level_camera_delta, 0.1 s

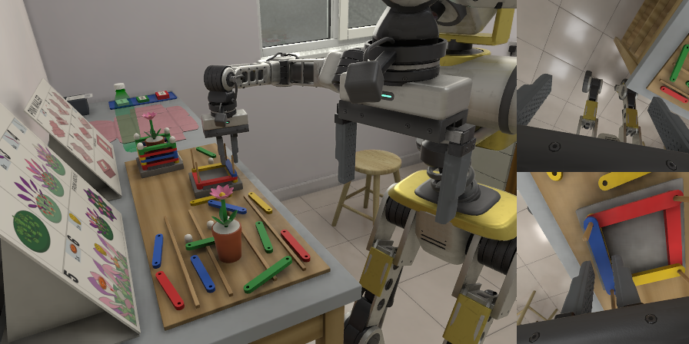R -105 392 906, 0 100 0, -97 0 -24, 21. L 128 202 358, 0 100 0, -62 0 78, 110. Base. Camera 1355, -3 43 90, 100 7 0

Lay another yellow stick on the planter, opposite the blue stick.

R496465492496525499500 L500500500 B500500500
